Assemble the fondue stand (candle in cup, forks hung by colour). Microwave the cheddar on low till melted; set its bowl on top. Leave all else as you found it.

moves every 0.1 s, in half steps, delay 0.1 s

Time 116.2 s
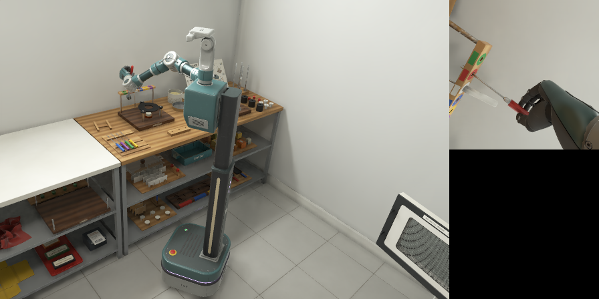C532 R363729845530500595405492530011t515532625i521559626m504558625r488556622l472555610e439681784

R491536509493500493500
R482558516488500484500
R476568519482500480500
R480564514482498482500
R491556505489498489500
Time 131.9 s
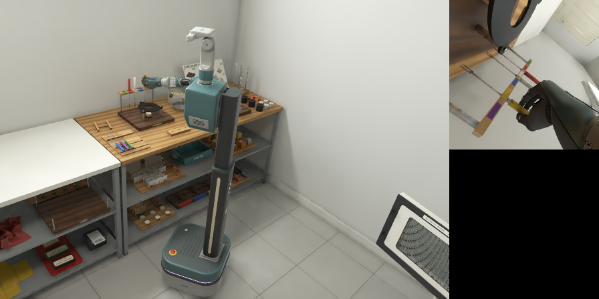C532 R382752872428507569431509428011t515533625i520560625m504559626r488557622l472556610e490715804

R503502494t499505499i500497499r500498499
R503508494t500502500i500499500r500499500
R503508494t500499500i500501500m500501500r500501500l500501500
Rt500499500i500501500m500502500r500502500l500502500
Rt500498500i500502500m500503500r500503500l500503500
R507496491500498500500t500498500i500503500m500503500r500503500l500503500
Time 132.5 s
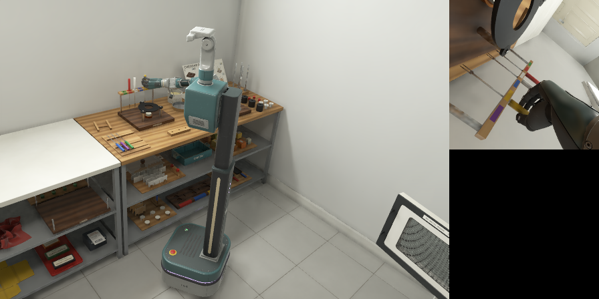C532 R382754871428507569431509428014t515532625i521561625m504560626r488558622l472556610e490716803

R524494467504496497500
R539494440509490493500i500501500m500502500r500505500l500507500
R536502420518478486500l500507500e559464513
R516514413525466479500r500503500
R502522414529462477500
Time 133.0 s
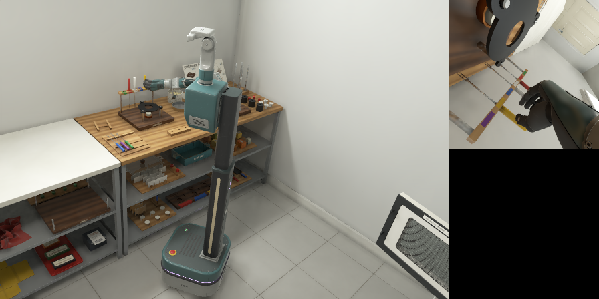C532 R388753861423507564438518424019t515530625i521564625m504564626r488564622l472564610e501711805

R498526415531460476500
R500524413531460476500
R502522414531460476500
R502522414531460476500
R500522415531462474500
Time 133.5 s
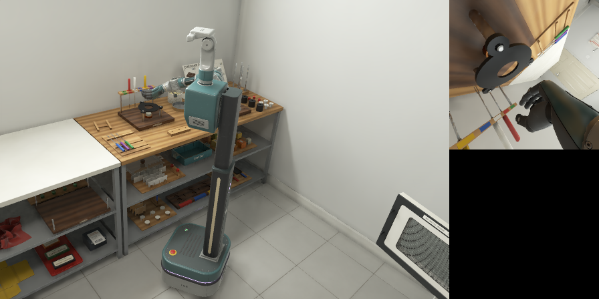C532 R387760838407511536474550417019t515530625i521564625m504564626r488565622l472566610e504704807

R498522415531462474500
R498522415531460474500
R498522413529460475500
R498522413529462475500
R498522413531462474500
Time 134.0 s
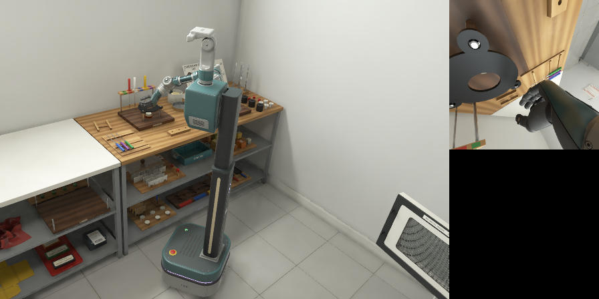C532 R386767815404527508515573433019t515530625i521564625m504564626r488565622l472566610e500701808

R496522415533460474500
R494520413531460476500e444490497
R494520413531462476500e440492495
R496520413531462476500e435498490
R497522411531460474500e427502485
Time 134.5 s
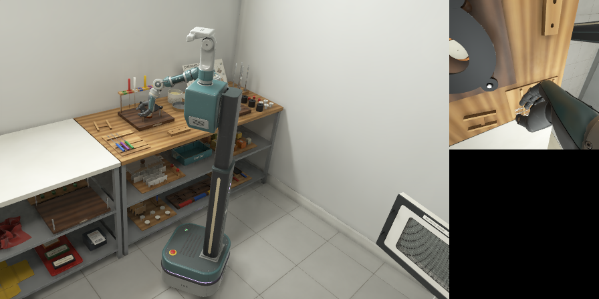C532 R385774792414549486551579466019t515530625i521564625m504564626r488565622l472566610e488698807

R495522411531460476500e418500480
R495522411531462476500e414500476
R495520411531462476500e405500467
R495520409531462476500
R493522409531462476500
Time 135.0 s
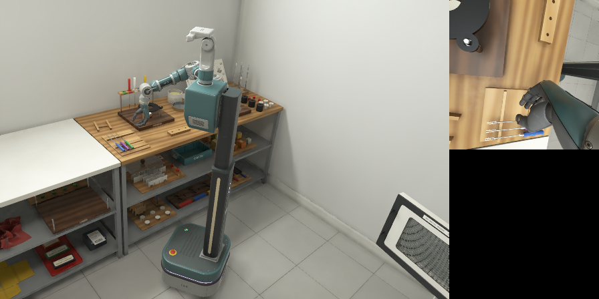C532 R384781769435572476572568510019t515530625i521564625m504564626r488565622l472566610e467698802

R495524409531462474500
R493522409531462474500
R495524411529462475500
R495532425524470481500
R498538445518478486500
